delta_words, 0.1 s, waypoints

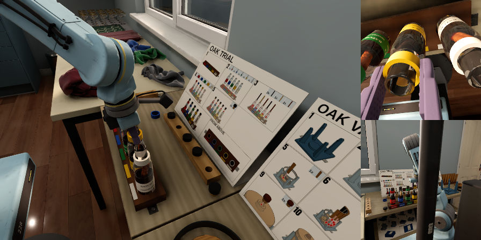R -103 321 357, 15 99 6, 43 -1 -90, 35. Base. Camera 477, 1 60 80, 100 -1 0

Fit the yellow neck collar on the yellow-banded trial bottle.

R down 10 tipaway 1 close 35 B500500500
